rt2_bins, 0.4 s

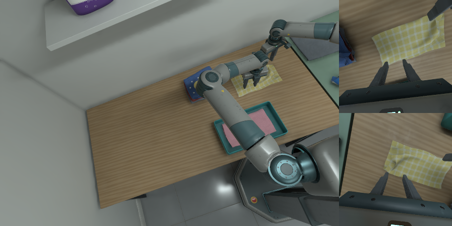R 720 -96 77, -8 -1 -100, -24 97 1, 52. L 594 71 77, 0 1 -100, -11 -99 0, 52. Base. Camera 74 494 1207, 40 9 -91, -24 -95 -20

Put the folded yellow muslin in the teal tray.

0 124 155 116 127 128 108 152 129 104 116 127 129 149 152 128 128 128
